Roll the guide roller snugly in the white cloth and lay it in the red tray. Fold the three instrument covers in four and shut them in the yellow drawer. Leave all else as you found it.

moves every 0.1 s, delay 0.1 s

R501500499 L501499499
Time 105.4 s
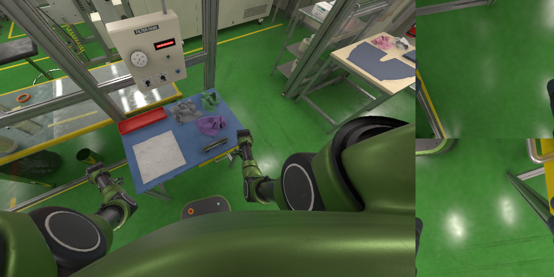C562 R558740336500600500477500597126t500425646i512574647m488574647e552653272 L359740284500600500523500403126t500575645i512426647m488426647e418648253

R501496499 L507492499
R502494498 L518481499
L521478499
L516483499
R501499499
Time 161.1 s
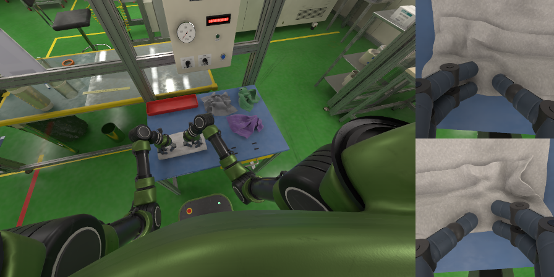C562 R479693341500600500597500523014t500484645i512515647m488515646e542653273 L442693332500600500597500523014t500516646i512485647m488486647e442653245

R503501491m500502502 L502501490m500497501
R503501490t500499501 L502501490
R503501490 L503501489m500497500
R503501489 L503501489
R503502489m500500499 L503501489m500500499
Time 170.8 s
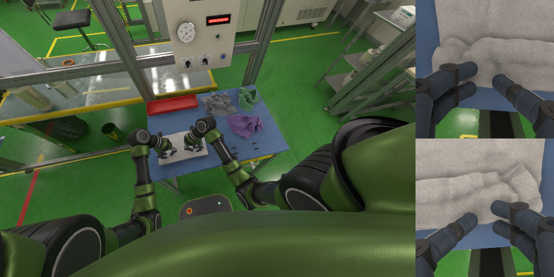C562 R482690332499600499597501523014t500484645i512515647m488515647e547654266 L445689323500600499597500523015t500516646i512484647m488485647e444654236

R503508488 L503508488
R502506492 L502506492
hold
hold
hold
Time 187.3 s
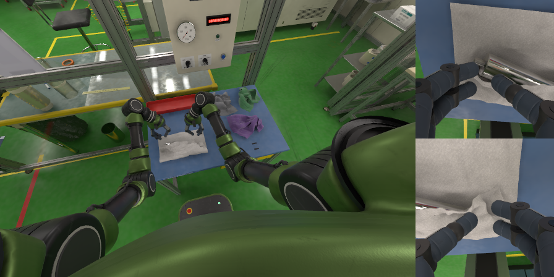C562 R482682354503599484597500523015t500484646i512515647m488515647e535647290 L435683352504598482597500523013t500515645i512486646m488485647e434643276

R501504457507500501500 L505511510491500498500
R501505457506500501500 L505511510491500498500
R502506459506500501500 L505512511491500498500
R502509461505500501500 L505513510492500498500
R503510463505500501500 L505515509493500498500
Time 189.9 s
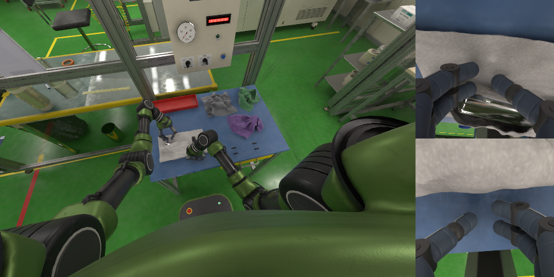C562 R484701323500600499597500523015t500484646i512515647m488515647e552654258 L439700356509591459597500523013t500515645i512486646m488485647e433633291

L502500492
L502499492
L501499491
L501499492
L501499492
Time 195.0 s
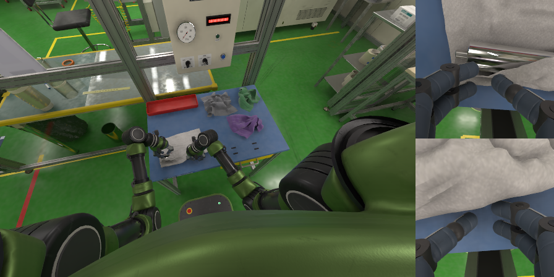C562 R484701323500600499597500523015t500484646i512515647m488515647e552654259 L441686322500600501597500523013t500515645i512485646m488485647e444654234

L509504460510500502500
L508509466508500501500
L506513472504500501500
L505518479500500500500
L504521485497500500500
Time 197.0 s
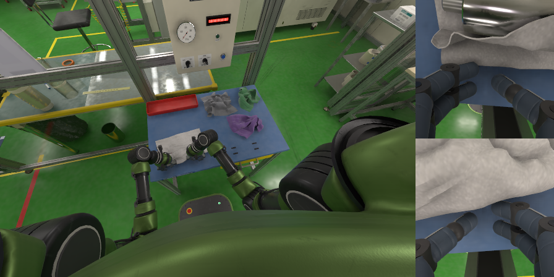C562 R484701323500600499597500523015t500484646i512515647m488515647e552654259 L443700311500600500597500523013t500515645i512486646m488485647e446654224

L499491507
L499491507
L499491507
L498491507
L498491507
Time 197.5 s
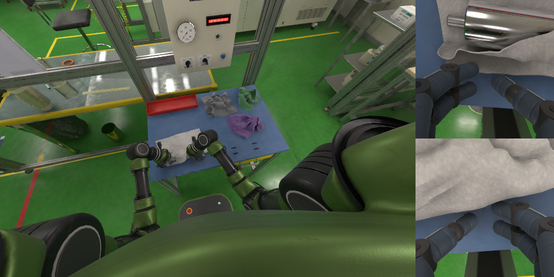C562 R484701323500600499597500523015t500484646i512515647m488515647e552654259 L442696315500600500597500523013t500515645i512486646m488485647e445654228

L498492507
L498492508
L498493509
L498494509
L499495509
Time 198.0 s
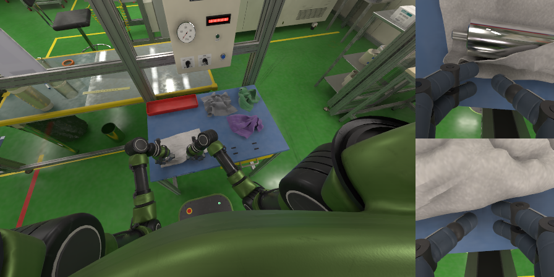C562 R484701323500600499597500523015t500484646i512515647m488515647e552654259 L441693318500600500597500523013t500515645i512486646m488485647e444654232

L498495509
L498496510
L498497510
L498499510
L498499510
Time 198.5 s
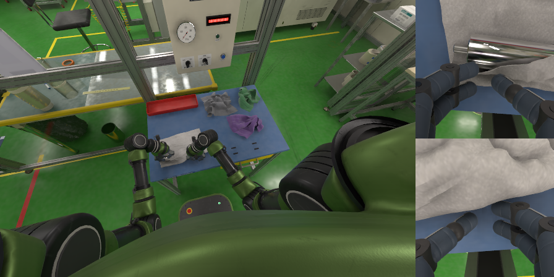C562 R484701323500600499597500523015t500484646i512515647m488515647e552654259 L441692323500600500597500523013t500515645i512486646m488485647e443654237

L498499510
L498499511
L498500511
L497501510
L497501510
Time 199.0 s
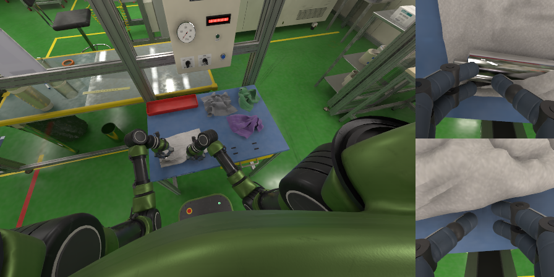C562 R484701323500600499597500523015t500484646i512515647m488515647e552654259 L439692328500600500597500523013t500515645i512486646m488485647e442654241

L497501510
L498502510
L498502509
L499501507
hold
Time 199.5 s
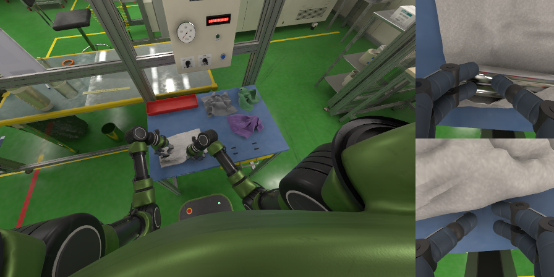C562 R484701323500600499597500523015t500484646i512515647m488515647e552654259 L438693332500600500597500523013t500515645i512486646m488485647e441653245

hold
hold
R501494497 L503498494
R501489496 L505496489500500499500
R502485495 L507495485
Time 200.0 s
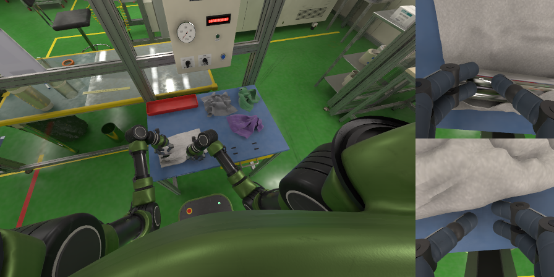C562 R484699323500600499597500523015t500484646i512515647m488515647e552654258 L439692331500600500597500523013t500515645i512486646m488485647e441653244

R502484496 L506495485
R503484497 L506497486
R504484498 L505499488
R504485500 L504500491
R504485500 L503500492
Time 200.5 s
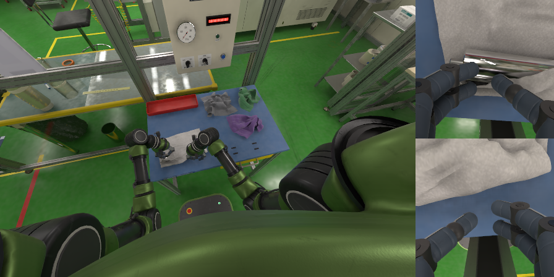C562 R485693322500600500597500523015t500484646i512515647m488515647e552654258 L441691326500600500597500523013t500515645i512486646m488485647e443654240

R504486501 L503501493
R504486501 L502501494
R505488501 L502502495
R504490501 L501503496
R504492501 L501504497
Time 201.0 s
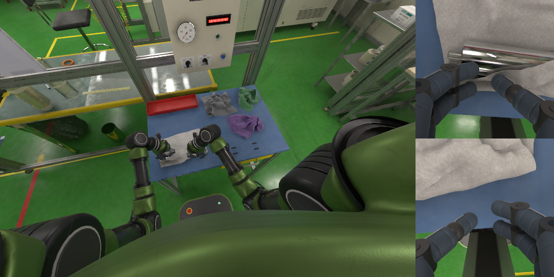C562 R487688323500600500597500523015t500484646i512515647m488515647e552654259 L442692324500600500597499523013t500515645i512486646m488485647e443654237

R503492501 L501504498
L501503499
hold
hold
Li500499501
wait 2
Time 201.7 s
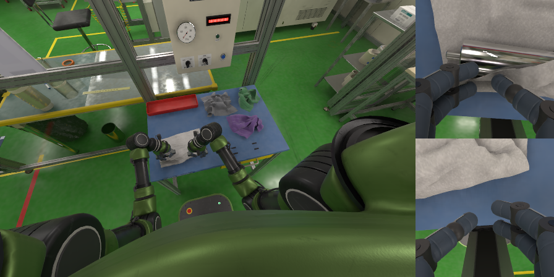C562 R487686323500600499597500523015t500484646i512515647m488515647e551654259 L442693324500600500597500523013t500515645i512486646m488485647e443654237

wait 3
L500501499
hold
Li500499501
hold
hold
L500501501i500498501
L499501504
L499501506
L499501508
L498501508
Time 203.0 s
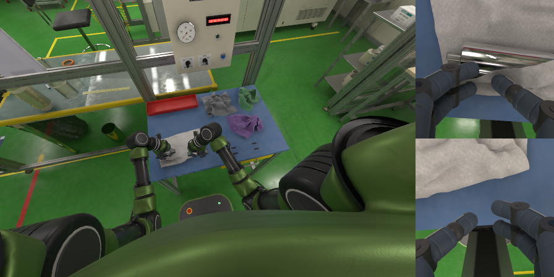C562 R487686323500600500597500523015t500484646i512515647m488515647e551654259 L441693326500600500597500523013t500515645i512486646m488485647e443654239

L498501508t500501501i500497502
L498501507
L498501507
L498501507i500500499
L498501508i500501499
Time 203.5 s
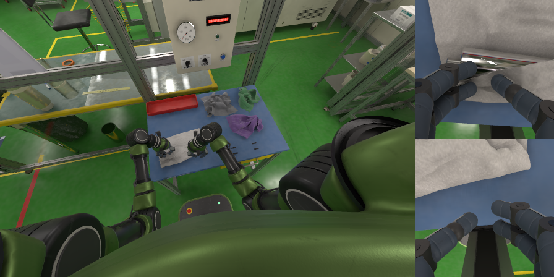C562 R487686323500600500597500523015t500484646i512515647m488515647e551654259 L441693329501600500597499523014t500515645i512483648m488485647e442654242

L498502507
L498502507t500502501
L498502507i500501500
L498502507
L498502507
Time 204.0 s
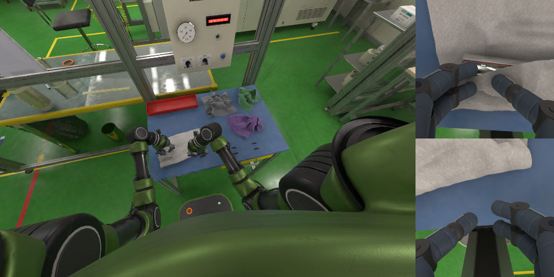C562 R487686323500600500597500523015t500484646i512515647m488515647e551654259 L440693332501600500597499523014t500516646i512485647m488485646e441653245

L498501507
L498501508
L499501508
L499501508m500498501
L499501507t500499499
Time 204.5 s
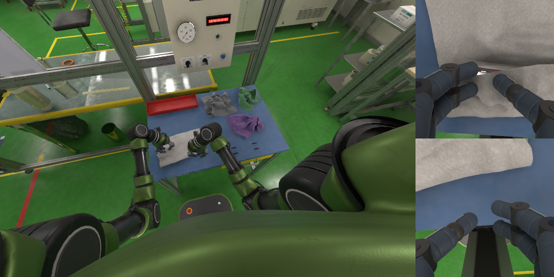C562 R487686323500600499597500523015t500484646i512515647m488515647e551654259 L439693336500600500597500523014t500517646i512485647m488486646e441653249

L498501507
L498501507
Lm500497502
hold
hold
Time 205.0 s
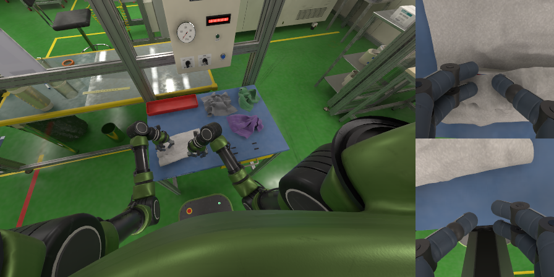C562 R487686323500600499597500523015t500484646i512515647m488515647e551654259 L439693338500600500597500523014t500516645i512485647m488485647e440652251

hold
Lm500499500
Lm500501499
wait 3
R500499501 L500498500
R497496512 L500493500
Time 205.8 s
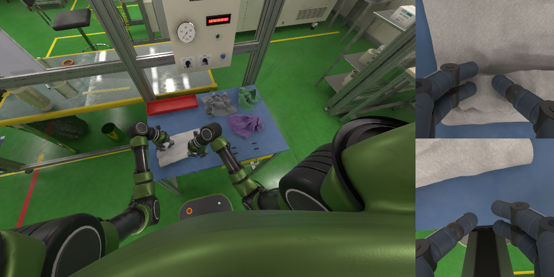C562 R487686323500600499597500523015t500484646i512515647m488515647e551654259 L439694338501600500597499523014t500516645i512485647m488485647e440652251

R493494524 L499487501
R490492534 L498483503
R489492538499500500500 L496482505499499500500
R488493538498500499500 L495484506497499500500
R488495538497500499500 L494485506496500500500
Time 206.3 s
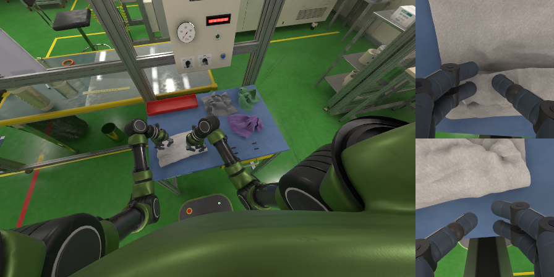C562 R484684334500600499597500523015t500484646i512515647m488515647e544653271 L438688339501600500597500524014t500516645i512485647m488485647e439652254

R488496538497500499500 L493487507496500499500
R488497538496500499500 L492488508496500499500
R488497538 L492489508496500499500
R488497537497500500500 L493489508496500500500
R492497526498500500500 L495492505
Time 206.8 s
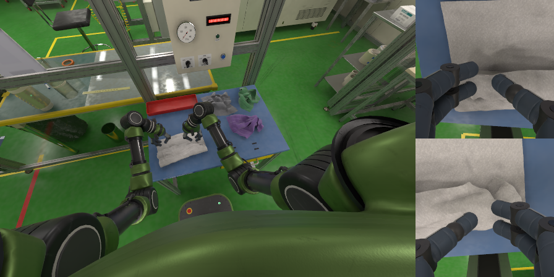C562 R479682350502600493597499523015t500484646i512515647m488515647e536648287 L435683342502600494597500524014t500516645i512485647m488485647e437649261

hold
hold
hold
hold
hold
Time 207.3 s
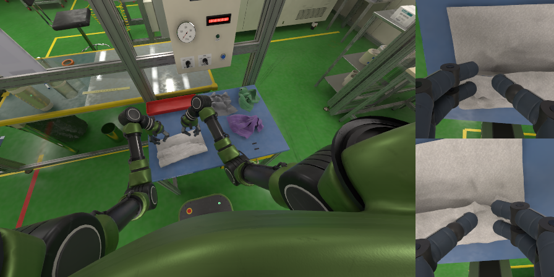C562 R477682355502600492597500523015t500484646i512515647m488515647e534647290 L434682343501600492597501524014t500516645i512485647m488485647e436649263

R499504490501500500500 L504504492501500500500
R499508480503500501500 L507508483502500500500
R499511471504500501500 L511511475503500500500
R500512468504500501500 L511511473504500501500
R499512469504500501500 L511511474504501501500
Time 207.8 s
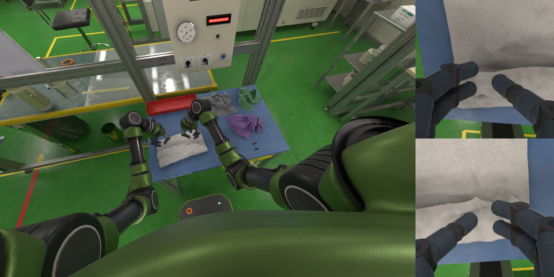C562 R477685349501600495597500523015t500484646i512515647m488515647e537650282 L436685338501600494597500524014t500516645i512485647m488485647e439651254

R499512471504500501500 L510512476504501501500
R499512475 L509512480504500500500
R500511479503500501500 L508511482503500500500
R500510484 L506510486
R501509488 L504509490
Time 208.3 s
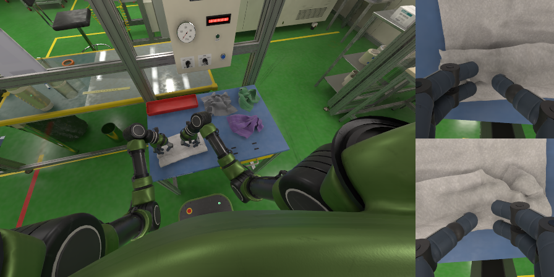C562 R476690338500600500597500523015t500484646i512515647m488515647e542653273 L440690329500600500597500523014t500516645i512485647m488485647e442654243

R501509492 L502509494
R501508495 L501508496
L501506497
R501503498
hold
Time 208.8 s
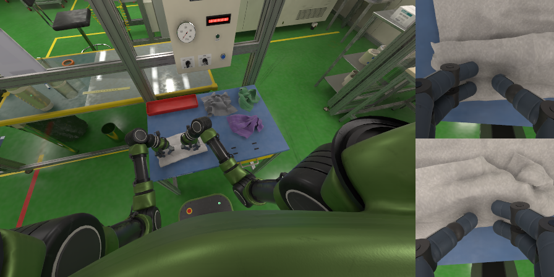C562 R476693336500600500597500523015t500484646i512515647m488515647e543653271 L440693328500600500597500523014t500516645i512485647m488485647e442654241

hold
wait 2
Li500499500
R500501499
hold
R500502499 L501501499i500499500
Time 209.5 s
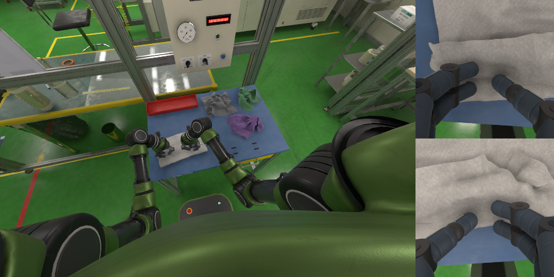C562 R476693336500600500597500523014t500484646i512515646m488515647e543653271 L440693328500600500597500523014t500516645i512485647m488485647e442654241

hold
hold
L500500499
hold
Ri500501501
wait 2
R500501503i500502501 L500500503
R499501506 L499501506
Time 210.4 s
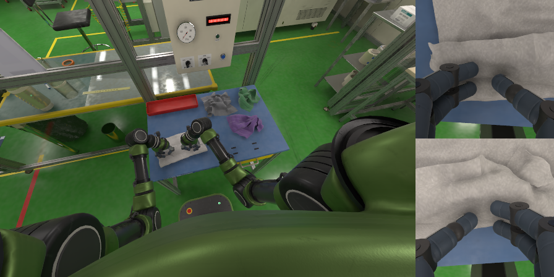C562 R476693336500600501597500523014t500484646i512514646m488515647e543653271 L440693328500600500597500523014t500516645i512485646m488485647e442654242

R498501509 L498501509
R498501510 L498501509
R498501510 L498501509
R498501509i500503502 L498501509i500499501
R498501509 L498501509
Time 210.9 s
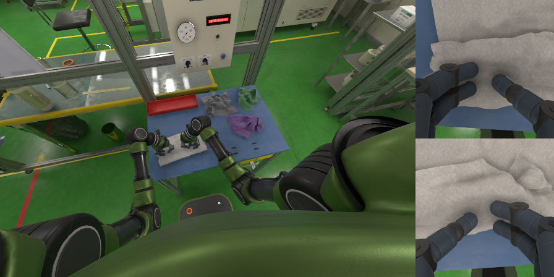C562 R475693341500600501597500523014t500484646i512514646m488515647e541652274 L439693332500600500597500523014t500516645i512485646m488485647e441653245

R498501509 L498501509
R498502510 L498501510t500501501
R498502510i500503501 L498501510i500500501
R499502510i500503501 L498501510
R499502509 L498501509i500501500
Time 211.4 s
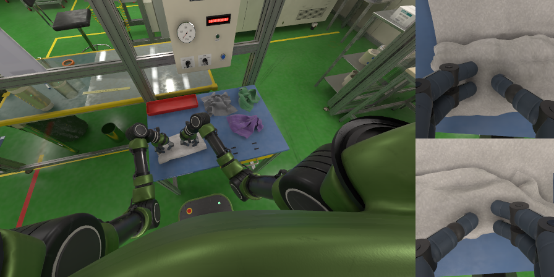C562 R474693344500600500597500523014t500485645i512515647m488515647e539651278 L438693336501600500597499523014t500515645i512484647m488485647e440653250

R499502510i500501500 L498501509i500501499
R499502510t500498501i500499499 L498501510t500502501
R499502510i500498499 L498501510
R499502509 L498501510
R498502509 L498501509
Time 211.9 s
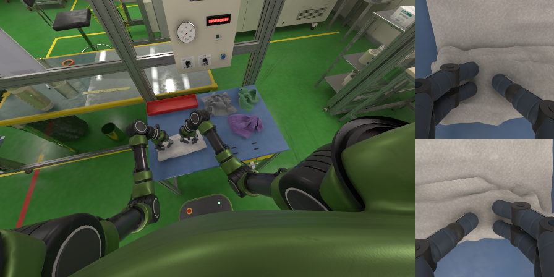C562 R473693349500600500597500523014t500484645i512516647m488515646e537650281 L437693340501600500597500523014t500516646i512485647m488486646e439652254

R498502509 L498501509
Rm500501501 Lt500499500
Lm500499501
Rt500501500 Lt500499499
hold
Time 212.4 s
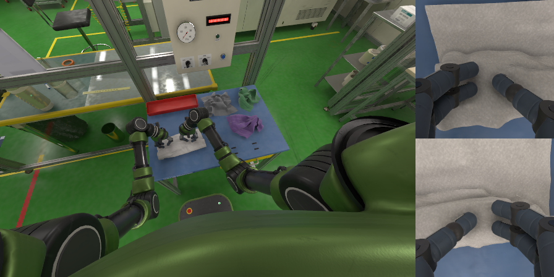C562 R473693351500600500597500523015t500483646i512515647m488514646e536650283 L436693343500600500597500523013t500516646i512485647m488486646e439651256

Rm500502502
Rm500503502 Lm500498501
hold
hold
hold
Rm500504502
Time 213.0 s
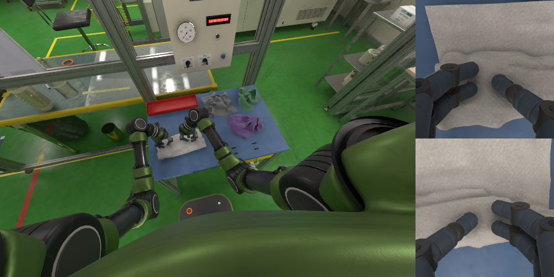C562 R473693351500600500597500523014t500484646i512515647m488514646e536650283 L436693343500600500597500523013t500516645i512485647m488486646e439651256

hold
R500499502 L500498501
R499496505 L499494504m500497501
R498494511498500500500m500505502 L498492509499500500500
R497494515496500500500 L496492514497500500500m500499500
R496496520495500499500m500500499 L496496519495500499500m500501499
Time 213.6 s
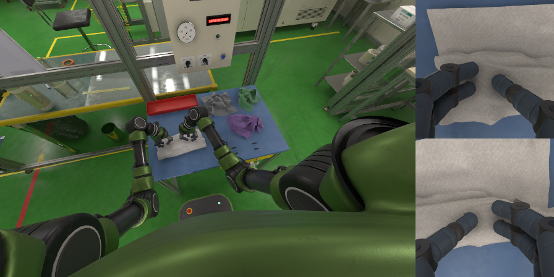C562 R472692354500600498597500523016t500484646i512515647m488518648e534648286 L436691345501600498597500523014t500516645i512485647m488483647e438650259

R495500522494500499500m500498499 L495500522494500499500
R495504522494500498500m500497499 L495504522494500498500
R495507521494500499500 L495507521494500499500
R496510518495500499500 L496510518495500499500
R497512514496500499500 L497512514496500499500
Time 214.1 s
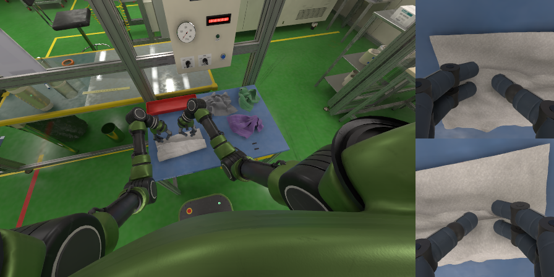C562 R470693362502599490597500523015t500484646i512515647m488516647e529643297 L434693353502599490597500523014t500516645i512485647m488485646e435645271

R498514510 L498514510
R499515506498500500500 L499515506498500500500
R500514503 L499514503
R501512501 L500512500
R501509499 L501510498
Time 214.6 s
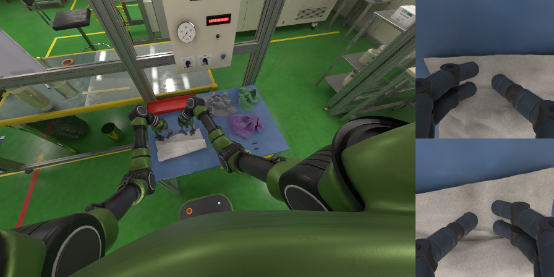C562 R469700366503599486597500523014t500484646i512515647m488515647e527640302 L433700357503599486597500523014t500516645i512485646m488485646e434643276

R501507496 L501507496
R501505494 L502505494
R502503493 L502502493
R502501492 L502501492
R503500492 L503500491
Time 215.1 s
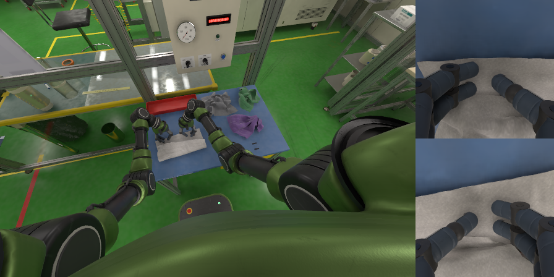C562 R470702364503599486597501523014t500484646i512515647m488515647e528641300 L433702355503599486597500523014t500516645i512485646m488485646e435644274

R503500491 L503500490
R502499491 L503499490
R502499491 L502500490
R502500491 L502499491
R503500492 L502499491
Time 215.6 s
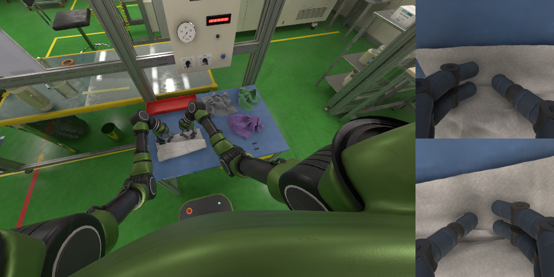C562 R470702361503599486597500523014t500484646i512515647m488515647e529643297 L434702352503599486597500523014t500516645i512485647m488485646e435646270

R502499493 L503499491
R502499493 L503500492
R502499493 L502500492
R502500494 L502499493
R502500495 L502499493
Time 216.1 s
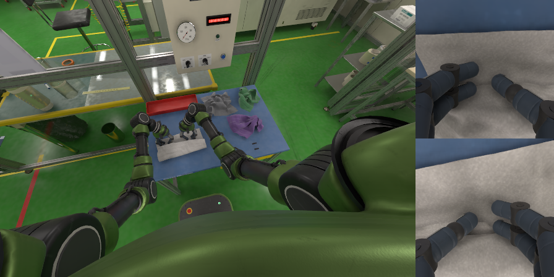C562 R471702358503599486597500523014t500484646i512515647m488515647e530644295 L435702348503599486597500523014t500516645i512485647m488485646e436647267

R501499496 L502500493
R501499496 L502500494
R501499495 L502499494
L501499494
R502500495 L502499493
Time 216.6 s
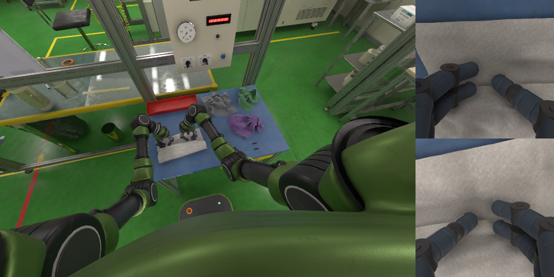C562 R471702357503599486597500523014t500484646i512515647m488515647e531645293 L436702346503599486597500523014t500516645i512485647m488485646e437648265

R502499495 L502499493
R502499495 L502499493
R501499496 L502499494
R501500496 L501500494
R501500496 L501500494
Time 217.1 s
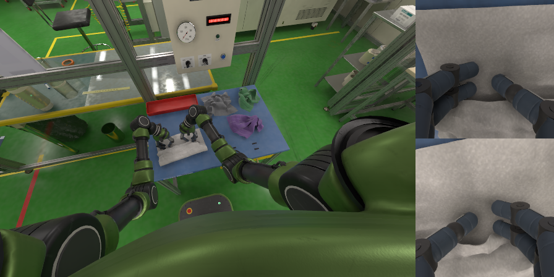C562 R472702355503599486597500523014t500484646i512515647m488515647e532646292 L436702344503599486597500523014t500516645i512485647m488485646e437649263

R501499496 L501499494
R501499496 L502499494
R501499495 L502499493
R502499495 L502500493
hold
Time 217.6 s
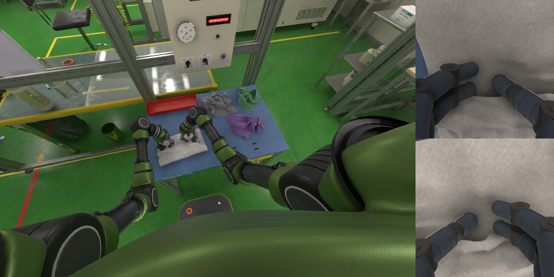C562 R472702354503599486597500523014t500484646i512515647m488515647e532646291 L437702341503599486597500523014t500516645i512485647m488485646e438650260

L501499497
R501500498
hold
hold
hold
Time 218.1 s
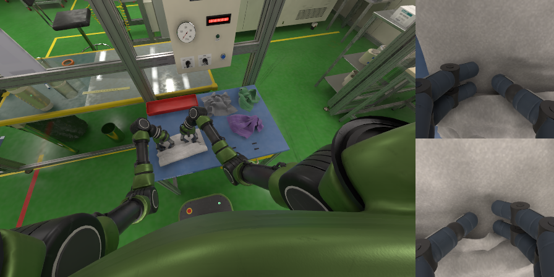C562 R472702353503599486597500523014t500484646i512515647m488515647e533647290 L437702341503599486597500523014t500516645i512485647m488485646e438650260

R501496503t500496500i500504500m500504500 L500497502
R501492506t500487500i500512500m500512500 L499494505
R502489508t500481500i500518500m500518500 L499492507
R503487507 L500490507
R505485506503497500500 L501488505501500500500
R507481504507493501500 L502486503502500500500
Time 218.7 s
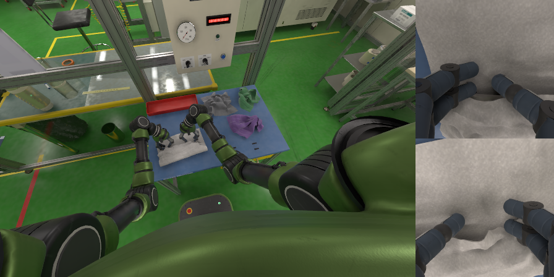C562 R473699355503599486597500523048t500466646i512531647m488531647e532646292 L436700343503599486597500523014t500516645i512485647m488485646e437649262

R509479501512489502500 L504483501503500500500
R511477499514487503500 L505482499504500500500
R513477498515486504500 L506481497504500501500
R514477498515485503500 L507482496504500501500
R516481497515484503500 L509485495503500501500
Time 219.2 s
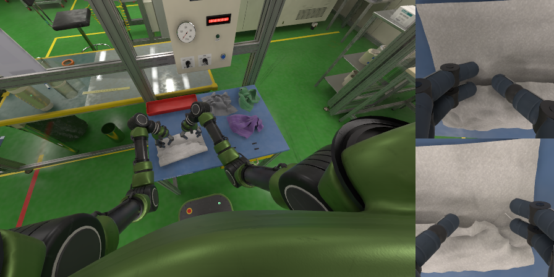C562 R477690357500600504592499539052t500465646i512534647m488534647e536649286 L438693343502600491597500523014t500516645i512485647m488485646e438650260

R517484496514483503500 L512488493503500500500
R519488495513482503500 L514493491503500500500
R520491494512481502500 L516495489503500501500
R521494493512481501500 L516497488
R521495493512481501500 L517498487502500501500
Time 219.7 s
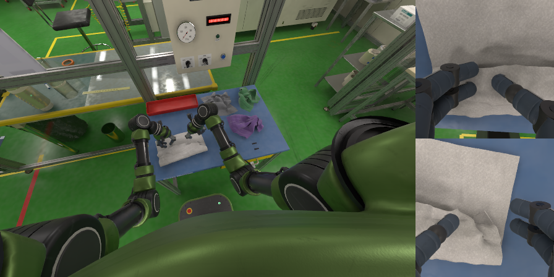C562 R484685356492597523580492560052t500465646i512534647m488534647e541651278 L443689341501600496597500523014t500516645i512485646m488485646e440651255

R521495494512481502500 L517499487502500500500
R521495494512481502500 L517499487503500500500
R520496494512481502500 L517500488
R519497494512481501500 L516500489503500500500
R517498494512481500500 L513501490
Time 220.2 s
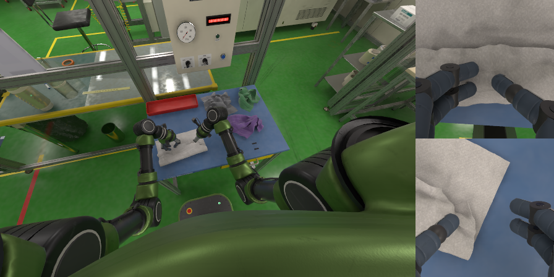C562 R492683354481592536561482577052t500465646i512534647m488534647e546653271 L450689336501600499597500523014t500516645i512485646m488485646e442653248

R515499495512482498500 L511503491
R512500496513482496500 L508504493
R511501496513483494500 L507505494
R510501496513483493500 L506506495
R509502496513483493500 L505506495
